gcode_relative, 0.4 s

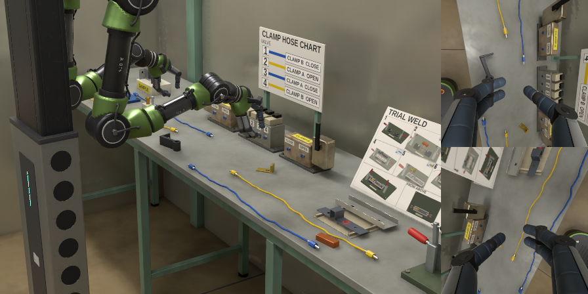R 496 -236 244, 50 -11 -86, -82 -39 -43, 29, tips 0 -24 145, 12 23 147, -12 23 147. L 514 333 243, 50 10 -86, 86 -19 48, 29, tips 0 23 145, 12 -23 147, -12 -23 147. Base. Camera -804 -1943 976, 53 78 -35, 83 -56 0

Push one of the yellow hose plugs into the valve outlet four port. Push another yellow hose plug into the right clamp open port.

T1 G91 G1 X-0.2 Y-0.6 Z-0.1 A0.0 B0.0 C0.0 S29.5
T2 G91 G1 X-0.2 Y-0.6 Z0.3 A0.0 B0.0 C0.0 S28.8
M100 (base) 6.7 -122.0 -0.6
